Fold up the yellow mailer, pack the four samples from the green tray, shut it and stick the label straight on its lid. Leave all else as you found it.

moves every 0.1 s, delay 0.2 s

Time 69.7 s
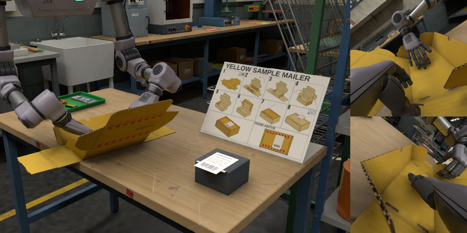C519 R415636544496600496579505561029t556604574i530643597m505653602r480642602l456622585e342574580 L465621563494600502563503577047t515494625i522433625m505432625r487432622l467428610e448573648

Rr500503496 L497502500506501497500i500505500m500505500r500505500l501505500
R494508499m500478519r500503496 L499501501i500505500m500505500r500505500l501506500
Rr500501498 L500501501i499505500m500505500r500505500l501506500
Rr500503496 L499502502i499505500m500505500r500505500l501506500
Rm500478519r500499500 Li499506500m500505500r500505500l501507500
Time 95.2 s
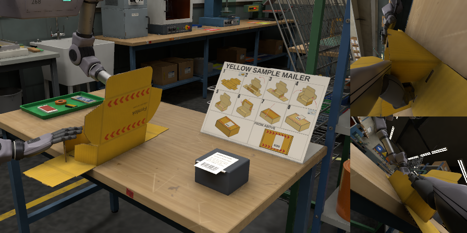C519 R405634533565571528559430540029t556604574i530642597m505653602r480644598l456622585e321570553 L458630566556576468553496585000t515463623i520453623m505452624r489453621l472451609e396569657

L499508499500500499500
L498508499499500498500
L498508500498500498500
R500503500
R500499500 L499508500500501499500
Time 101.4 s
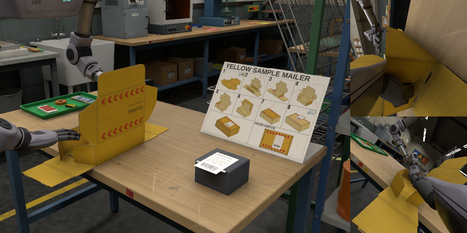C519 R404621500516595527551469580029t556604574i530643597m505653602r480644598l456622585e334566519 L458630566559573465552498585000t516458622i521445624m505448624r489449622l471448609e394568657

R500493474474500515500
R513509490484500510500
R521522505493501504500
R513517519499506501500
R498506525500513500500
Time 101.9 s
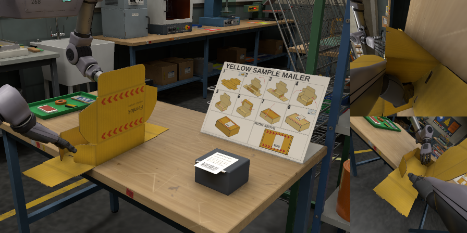C519 R404619486492599489553513584029t556604574i530643597m505653601r480644598l456622585e333563514 L458630566560573466552497585000t516458622i521445624m505448624r489449622l471448609e393568657

R489500528500516499500
R490499531500517499500
R493499539500523500500
R497500548501529500500m500501500
R503501552501531499500m500501500
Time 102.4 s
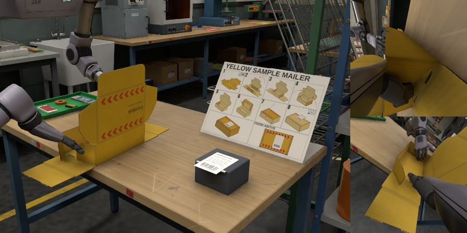C519 R403622501489599490573515566029t556604574i530643597m505653602r480644598l456622585e327566524 L458630566559573465552497585000t516458622i521445624m505448624r489449622l471448609e394568657

R510501548500530499500
R516501536500524500500
R520502522501516500500m500501499
R522503516501512499500m500501498
R521503515500510499500m500500499
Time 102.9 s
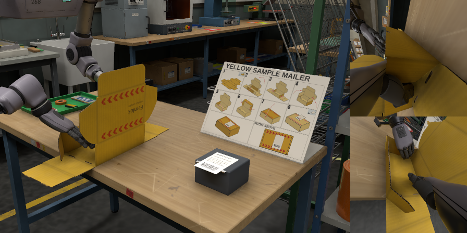C519 R409623524486599497597514520029t556604574i530643597m505653603r480644598l456622585e321570552 L458630566560573466552497585000t516458622i521445624m505448624r489449622l471448609e393568657

R513502510500507500500r500501499
R503499504500501500500
R487487497500493500500r500503497
R474476493500488500500
R467475485500486500500r500502498
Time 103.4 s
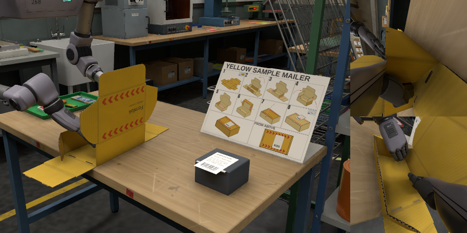C519 R414623528486599499598514512029t556604574i530643597m505653602r480643599l456622585e326571559 L458630566560573466552497585000t516458622i521445624m505448624r489449622l471448609e393568657

R465480478500485500500
R464485470501485501500r500499501
R465491467501485501500
R466498466500486500500
R465504467500486501500
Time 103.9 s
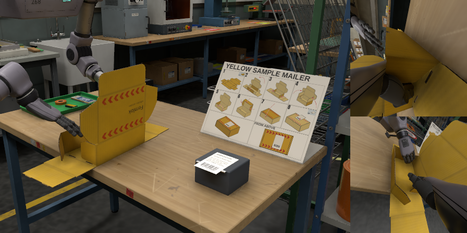C519 R397611517487599495592513537029t556604574i530643597m505653602r480645597l456622585e309563537 L458630566560573466552497585000t516458622i521445624m505448624r489449622l471448609e394568657

R466510471500485501500
R471516479500485500500
R483524497500485500500
R500527513500485501500
R526517514500483501500
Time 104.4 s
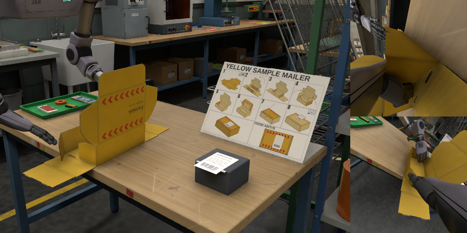C519 R380618503490599492577513563029t556604574i530643597m505653602r480645598l456622585e298551521 L458630566560572466552497585000t516458622i521446624m505448624r489449622l471448609e394568657

R544504506499482500500
R547497505499482500500
R538498510500482501500
R530499515501484501500
R524500518500487500500m500501500
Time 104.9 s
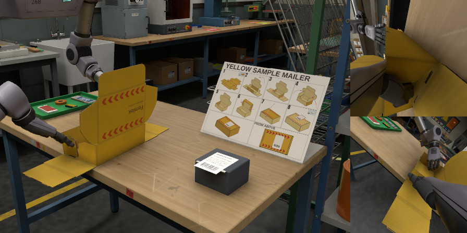C519 R396622508492599488555514582029t556604574i530643597m505653602r480645598l456622585e318565528 L458630566560572466552497585000t516458622i521445624m505448624r489449622l471448609e393568657

R515500519500490500500i500498502
R508500518500493500500i500498502
R504500516500495500500i500499500
R503501515500496500500i500502498
R502501510i500502497m500500499
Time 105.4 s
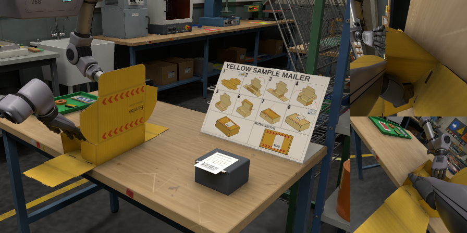C519 R406621517495599487536514592028t556604574i530640601m505654602r480645598l456622585e335572537 L458630566560572466552497585000t516458622i521445624m505448624r489449622l471448609e393568657

R500498502501500500500i500504495
R501488490502502499500i500503496m500500499
R501478478503504499500i501504494
R492479469504505498500
R480487465504505498500i500501499
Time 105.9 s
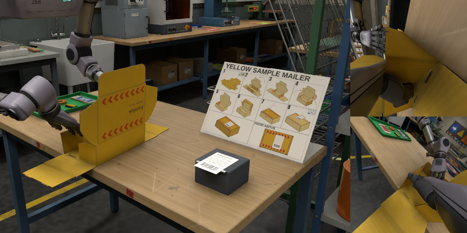C519 R408617515496599489537511592030t556604574i530644596m505653601r480645598l456622585e335571533 L458630566560573466552497585000t516458622i521445624m505448624r489449622l471448609e393568657

R471494464504505498500i500499502m500500501
R469499464504505498500
R467506466503505498500
R466513468503506498500
R467519471503506498500
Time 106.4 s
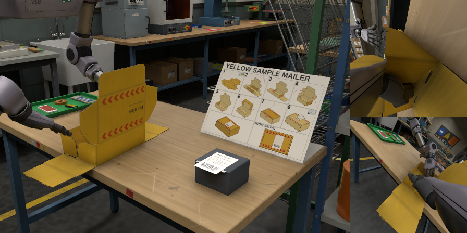C519 R395613498499600497545503589030t556604574i530644596m505654602r480645598l456622585e324563519 L458630566560573465552497585000t516458622i521445624m505448624r489449622l471448609e394568657

R467523472503505498500
R467525473503505499500
R466526472504505499500
R468525473503505498500
R470524475503505498500
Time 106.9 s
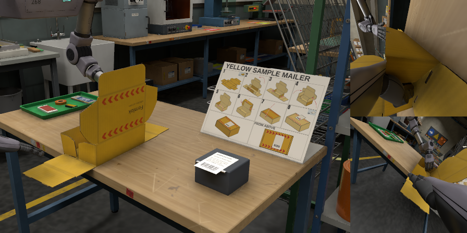C519 R377624483502600504555495584029t556604574i530643596m505653602r480645598l456622585e314555511 L458630566560573466552497585000t516458622i521445624m505448624r489449622l471448609e394568657

R481515485
R493506495
hold
hold
hold
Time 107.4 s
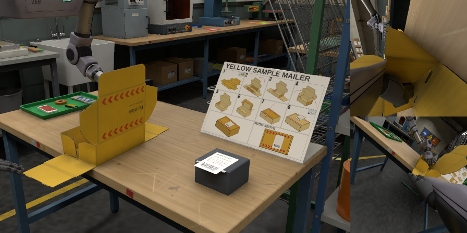C519 R367632474505600508559491580029t556604574i530643596m505653602r480645598l456622585e315554508 L458630566560573466552497585000t516458622i521445624m505448624r489449622l471448609e393568657

hold
R500512500
R500524500
R500530501
R499527502
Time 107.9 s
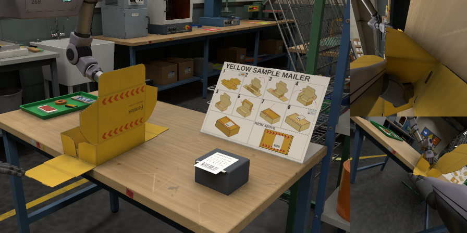C519 R368637474505600508559491580029t556604574i530643596m505653602r480645598l456622585e319556508 L458630566560573466552497585000t516458622i521445624m505448624r489449622l471448609e393568657

R507513512
R517496522
R521488527
R522486527
R524486526m500499500
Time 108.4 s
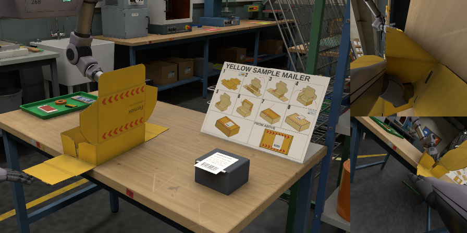C519 R372642480505600507559492581029t556604574i530643596m505653603r480645598l456622585e322558510 L458630566560572466552497585000t516458622i521445624m505448624r489449622l471448609e393568657

R526487523
R527486521m500501498
R528485520
R527484520m500501498
R527484520m500501499
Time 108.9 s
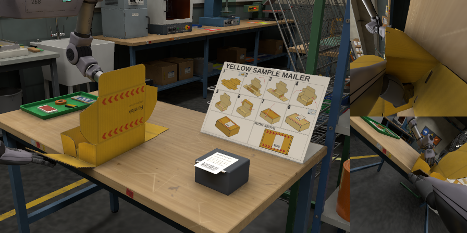C519 R386635493505600507559492581029t556604574i530643596m505652603r480645598l456622585e320562518 L458630566560572466552497585000t516458622i521445624m505448624r489449622l471448609e393568657

R525485522
R523484524
R513477515498500502500
R505467505495500504500m500504495
R499462499494500505500m500505495
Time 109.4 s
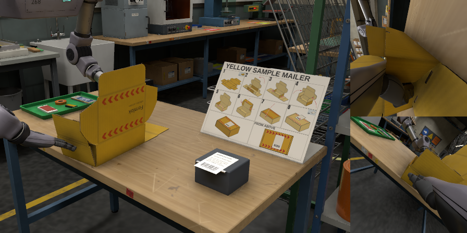C519 R399626503504600506559492581027t556604574i530643596m505649606r480645598l456622585e324565523 L458630566560572466552497585000t516458622i521445624m505448624r489449622l471448609e393568657

R498462500494500505500m500505495
R499462500494500504500
R500465502494500504500m500504496
R506478509496500503500m500503496
R512494518
